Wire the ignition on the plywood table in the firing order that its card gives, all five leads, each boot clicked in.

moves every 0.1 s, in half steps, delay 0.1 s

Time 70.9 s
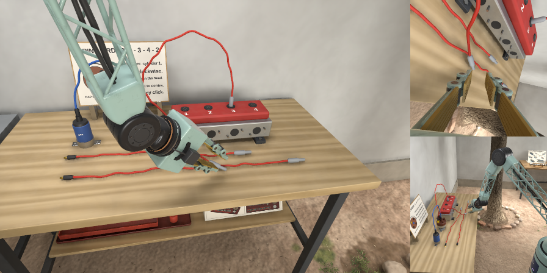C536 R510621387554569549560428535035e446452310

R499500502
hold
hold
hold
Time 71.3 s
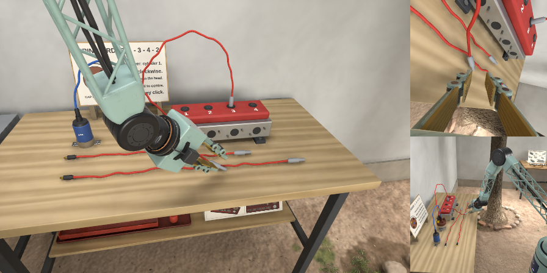C536 R510621387554569549560428535035e446452311

R498494503491496496500
R497490505482494490500
R497490508477492484500
R498496506472490481500
R497500505469490481500
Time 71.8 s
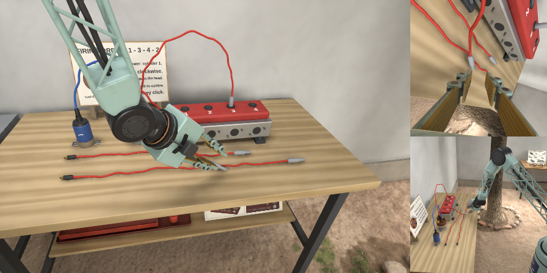C536 R510620388557570543552429547035e441451312

R495500507468492483500
R497502505468494483500
R495502504466494482500
R496502499465494483500
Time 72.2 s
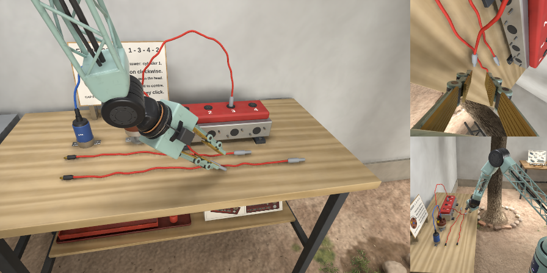C536 R509620390563571531540436566035e435453317

R497502498465494483500
R498500499464496485500
R496498502463498487500
R495496507462498488500
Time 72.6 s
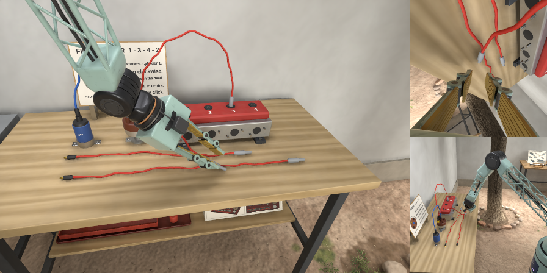C536 R508620390569571517530451582035e429458322

R496496509462498491500
R494496520460500495500
R494496530461500497500
R492502540463500501500
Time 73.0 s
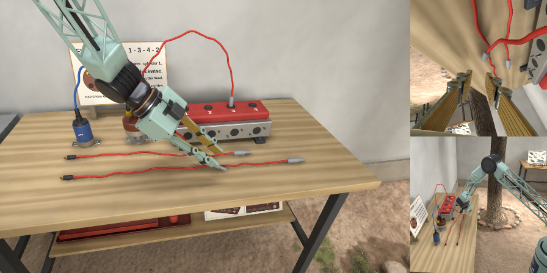C536 R507619394571570496527478594035e425466329

R492504543466500503500
R494510537472500505500
R496516527481500506500
R498510513491498503500
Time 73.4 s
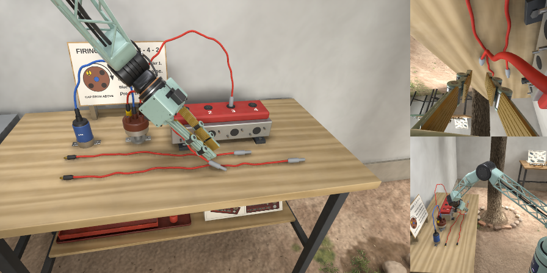C536 R506620401568571481528498596035e424479336

hold
R500500500
hold
hold
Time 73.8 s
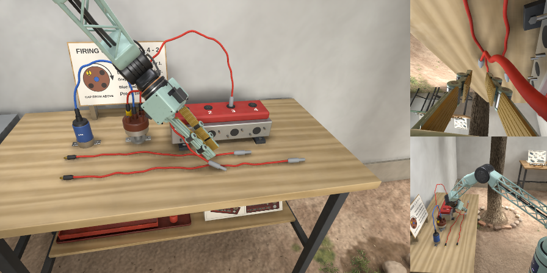C536 R505621402568571480527501596035e424480337

hold
hold
R503498499
hold
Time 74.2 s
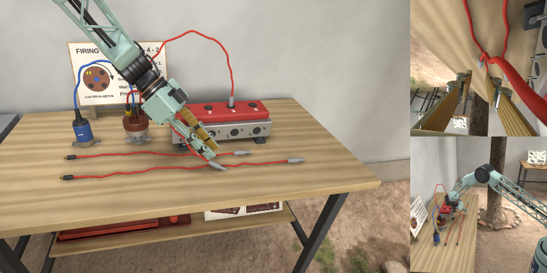C536 R506621402568571480527501596035e424480336

hold
hold
R508506498502498508500
R518514495506496516500
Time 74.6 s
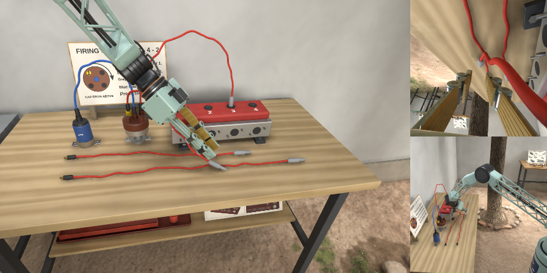C536 R506621402568571481527501596035e425479336

R519528494507494522500
R511538495507492522500
R502542501506494516500
R497536501
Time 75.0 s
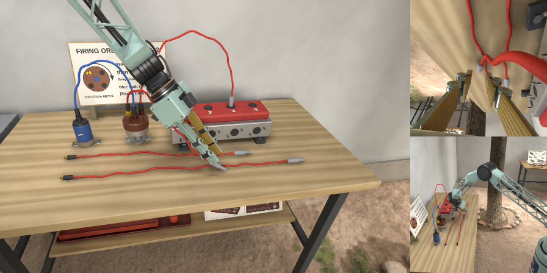C536 R509628401558580486523501597035e432478333

R496522502
hold
hold
R500500500500500500465
